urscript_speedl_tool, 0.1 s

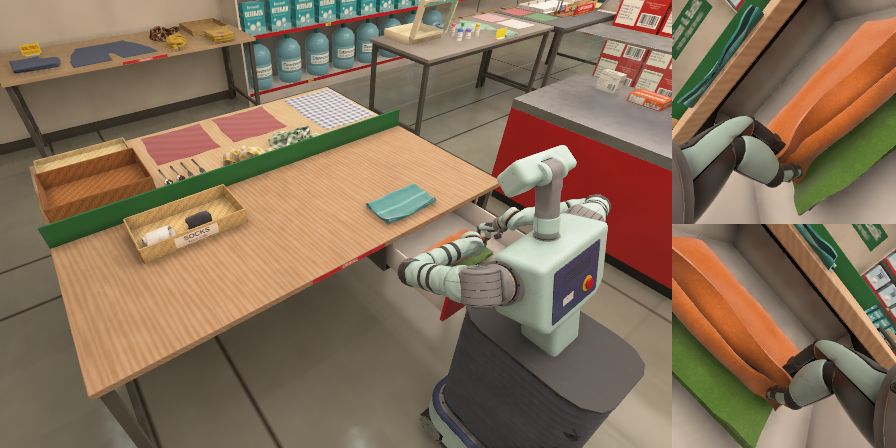R 629 1168 1287, 2 100 -2, -59 3 81, 4, tips 14 27 105, 18 43 106, 3 45 105. L 450 1167 1158, 1 100 -2, 58 -2 -81, 5, tips 14 -25 105, 18 -41 105, 3 -43 105. Base. Camera 1814, 0 64 77, 100 0 0

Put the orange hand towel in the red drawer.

speedl(in_tool([0.007, -0.026, 0.032, 0.18, 0.00, 0.00]), a=5) # right
rq_move(255) # right
set_thumb([0.000, 0.000, 0.000]) # right
set_index([0.000, 0.000, 0.000]) # right
set_middle([0.000, 0.000, 0.000]) # right
speedl(in_tool([0.000, 0.026, 0.027, -0.25, -0.02, 0.00]), a=5) # left
rq_move(255) # left
set_thumb([0.000, 0.000, 0.000]) # left
set_index([0.000, 0.000, 0.000]) # left
set_middle([0.000, 0.000, 0.000]) # left
set_base([0.000, 0.000, 0.00])
